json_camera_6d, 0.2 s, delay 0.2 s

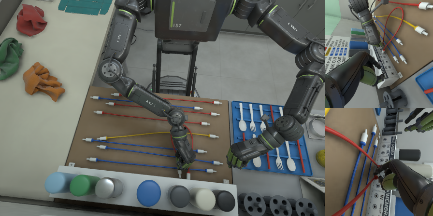R 65 245 735, -41 83 39, 82 52 -24, 0, tips 9 55 116, 28 64 128, 6 45 66, -10 40 59, -21 38 54. L 274 216 662, -9 88 47, 99 11 -1, 9, tips 16 -30 124, 15 -65 126, 6 -43 74, -10 -40 66, -21 -39 59. Base. Camera 810, 3 -40 -92
{"right": {"position": [0.065, 0.245, 0.735], "rotation": [0.397, -0.220, 0.891, 0.822, 0.517, -0.239], "gripper": 0.000, "thumb": [0.009, 0.055, 0.116], "index": [0.028, 0.064, 0.128], "middle": [0.006, 0.045, 0.066], "ring": [-0.010, 0.040, 0.059], "little": [-0.021, 0.038, 0.054]}, "left": {"position": [0.274, 0.216, 0.662], "rotation": [0.059, -0.468, 0.882, 0.994, 0.111, -0.008], "gripper": 0.009, "thumb": [0.016, -0.030, 0.124], "index": [0.015, -0.065, 0.126], "middle": [0.006, -0.043, 0.074], "ring": [-0.010, -0.040, 0.066], "little": [-0.021, -0.039, 0.059]}, "base": [0.000, 0.000, 0.000]}

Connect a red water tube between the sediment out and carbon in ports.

{"right": {"position": [0.066, 0.251, 0.734], "rotation": [0.423, -0.202, 0.883, 0.793, 0.554, -0.253], "gripper": 0.000, "thumb": [0.017, 0.064, 0.111], "index": [0.024, 0.053, 0.125], "middle": [0.006, 0.044, 0.066], "ring": [-0.010, 0.040, 0.059], "little": [-0.021, 0.038, 0.054]}, "left": {"position": [0.274, 0.216, 0.663], "rotation": [0.059, -0.468, 0.882, 0.994, 0.111, -0.008], "gripper": 0.009, "thumb": [0.015, -0.030, 0.124], "index": [0.015, -0.065, 0.125], "middle": [0.006, -0.043, 0.074], "ring": [-0.010, -0.040, 0.066], "little": [-0.021, -0.039, 0.059]}, "base": [0.000, 0.000, 0.000]}
